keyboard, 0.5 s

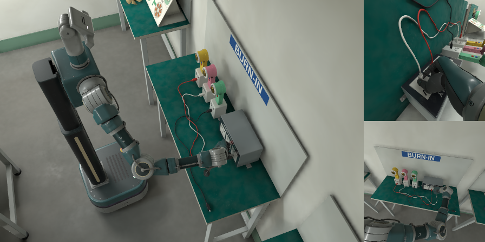R 230 1541 782, 71 70 12, -46 33 82, 0, tips 23 38 123, 16 58 126, 6 45 63, -10 43 56, -22 42 51. Base. Camera 2396, 0 84 54, 100 0 0

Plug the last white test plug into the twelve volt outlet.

> d3 q2
